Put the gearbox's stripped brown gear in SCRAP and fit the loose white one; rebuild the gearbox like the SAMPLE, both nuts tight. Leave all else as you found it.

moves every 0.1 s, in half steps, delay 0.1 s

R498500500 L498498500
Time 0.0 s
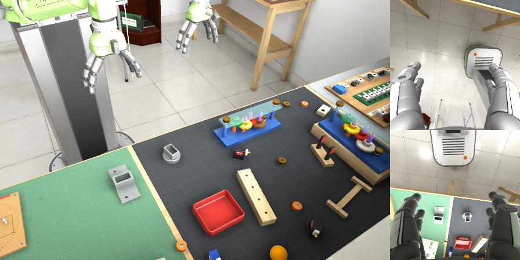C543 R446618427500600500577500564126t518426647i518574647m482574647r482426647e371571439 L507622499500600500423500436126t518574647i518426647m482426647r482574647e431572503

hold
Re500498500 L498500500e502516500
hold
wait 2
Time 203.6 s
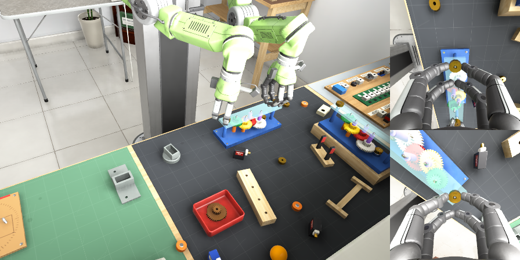C543 R528646424495600502455500410019t518482646i518517647m482505643r482493643e470579470 L573646448495600498527499404019t519518646i518483647m482492643r482507643e548605518

R511500514502602500500t500509497i499485495r500502499 L501500516500604500500t499487495i501518493r500494497
R506500509502564500500i499484494m500497499r500503499 L502498510500566500500i501517494m500505498r500495498
R503498504500524500500i499484494 L501498504500524500500t499489496i501516494m500504498r500496498
Ri499485494 Lt500490496i502515494m500503499r500497499
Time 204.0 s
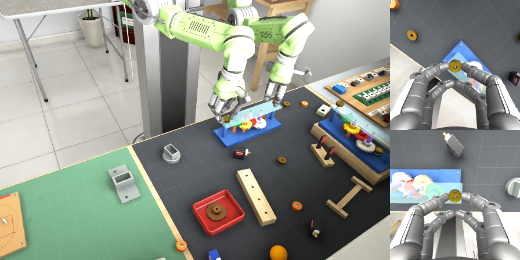C543 R530646427497600505414500449019t518483646i518518647m482506643r482493643e470579470 L573646450495600501469499405019t519517646i518482647m482493643r482506642e548606518

Li502514495m500502500r500498500
Rt500506498i499489496m500499499r500502499 Lt500493498i501511497m500501500r500499500
R500498502500504500500t500502499i500496499m500499500r500501500e500506500 L498500502500504500500t500498499i500504499
R500498502500506500500t500499500i500501500m500501500r500499500e500510500 L498498502500508500500t500501500i500499500m500500499r500500499
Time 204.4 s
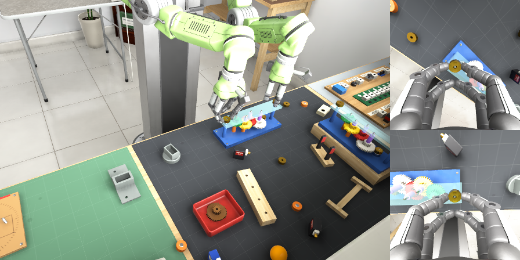C543 R530646427497600505413500451019t518482646i518518647m482506643r482493643e470579470 L573646450495600501467500406020t519518646i518482647m482493643r482506643e548606518

R500496502500504500500t500499500i500501500m500501500e500510500 Lt500501500m500499500r500501500
Rt500498500i500501500m500502500r500498500e500506500 L500496502t499502500i500499500m500498500r500502500
Rt500497500i500502500m500503500r500497500 Lt500502500i500498500m500497500r500503500
Rt500494500i500505500m500508501r500491501 Lt500506500i500495500m500492501r500508501
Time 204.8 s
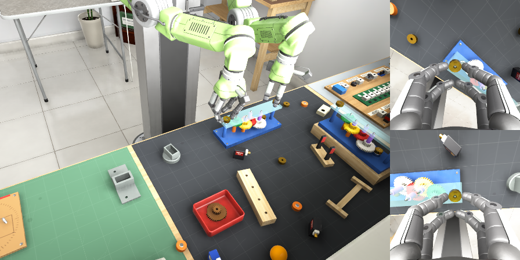C543 R530646427497600505411500454025t518480646i518521647m482508643r482491643e470581470 L573646451495600501464500407025t518520647i518480647m482491643r482508643e548606517

Rt500497500m500512502r500489502 Lt500504500i500496499m500489502r500512502
R498498500500494500500i500502500m500512503r500490503 L498500500500494500500t500502500m500489503r500512503
R493498497500458500500m500509502r500493502 L497500494500458500500m500492502r500509502
R488500492500418500500t501500500r500495501 L496500489500418500500m500495501
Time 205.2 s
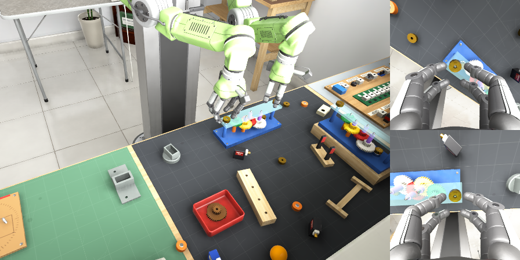C543 R530646427497600505414500449032t518476646i518524647m482520645r482480646e470581470 L573646450495600501470500405032t519524647i518476646m482480646r482520645e548606517

R490502490500400500500m500503501 L498500486500400500500r500503501
R492502489500396500500t500503500i500496500m500499501r500502501 L502502487500396500500t500497500i500502500m500502501r500499501
R494500487500396500500t500505500i500494499m500496500r500504500 L504500489500396500500t500495500i500505500m500504500r500496500
R496500487500404500500i500497499m500495500 L506498489500404500500t500495500r500495500
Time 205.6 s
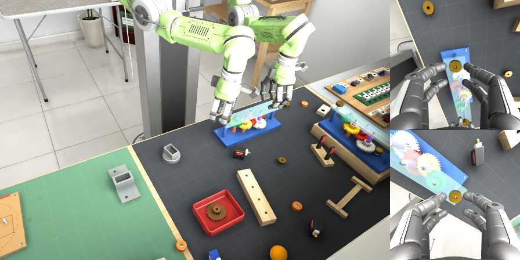C543 R528646424494600502472500404030t518478646i518525648m482522647r482478647e470584470 L573646447495600498542500409030t519522647i518477646m482478647r482522647e548604517

R501498494500440498500t500505500i500496498m500495500r500505500 L505498493498440500500t500495500i500504500m500505500r500495500
R500500500500478500500t500508498i500484495m500489497r500511497 L502500500t499500500i500505500r500496500
R499500504500496500500t500525488i500459480m500466482r500535482 Lt500490496i500513495m500513495r500487495
Rt500538475i500443460m500453463r500547463 Lt500478489i500530485m500528485r500472485
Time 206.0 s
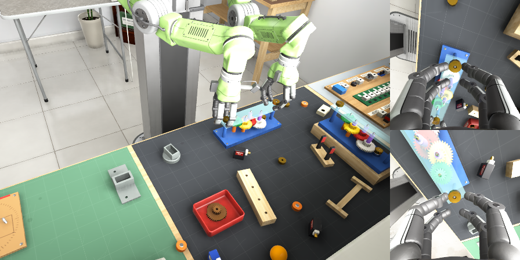C543 R528646422495600499508500400027t519483646i518526648m482506642r482493642e470586470 L574646446496600496572500431021t518519647i518482646m482485646r482514646e548603517

Rt500535478i500445463m500466473r500534473 Lt500471484i500537477m500535478r500465478
R501498504502508500500t500529483i500450470m500474482r500526482 L498498502500506500500t500475487i500533482m500522487r500478487
R499498508502542500500t500526486i500453474m500477486r500523486e504504497 L495496507500542500500t500475488m500521489r500479489e500498498
R500498514502580500500t500525487i500454475m500478487r500522487e502506498 L492496512500580500500i500533483m500520489
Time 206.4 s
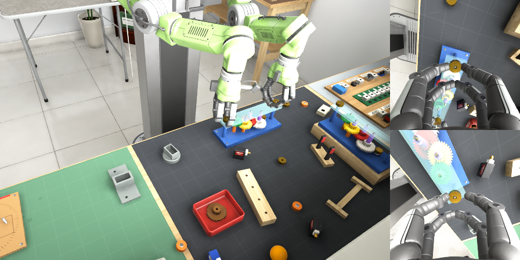C543 R528646423495600499502500400021t518484645i518522646m482505640r482495641e470586470 L574646446496600496568500426018t518517645i518483645m482495641r482505641e548603517

R502498514502598500500t500522489i500467483m500481489r500519489 L493496516500598498500
R504498513500602500500t500519491i500472487m500485492r500515492 L495496517500600498500t500477489i500531484m500519489r500481489
R506498513500602500500 L499498516500602500500t499478490i500530485m500517490r500483490
R508498513500594500500 L501498516500594500500t499479491i500528486m500516491r500484491
